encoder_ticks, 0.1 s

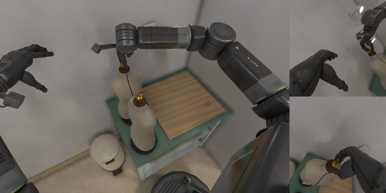R joints 102 21 -90 74 60 -91 79, 618 -139 1183, 3 -4 -100, 87 -48 4, 18, tips 13 30 124, 24 65 125, 6 61 124, -10 43 56, -22 42 51. L joints 79 27 -30 63 88 -69 -32, 643 144 1317, 33 -47 -82, -47 67 -57, 96, tips 15 12 123, 21 -106 124, 4 -106 125, -13 -107 122, -28 -104 102. Torso joints 389. Base. Camera 164 170 1640, 44 -41 -80, -72 -70 -3
3208,2287,1021,2886,2735,1010,2946,18,13,30,124,24,65,125,6,61,124,-10,43,56,-22,42,51,2948,2352,1710,2770,3054,1261,1688,96,15,12,123,21,-106,124,4,-106,125,-13,-107,122,-28,-104,102,389,0,0,2048

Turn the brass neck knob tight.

3208,2283,1021,2880,2734,1010,2948,4,15,32,123,24,63,125,6,60,124,-11,42,56,-21,41,51,2949,2352,1710,2768,3054,1261,1686,96,15,12,123,21,-106,124,4,-106,125,-13,-107,122,-28,-104,102,389,0,0,2048
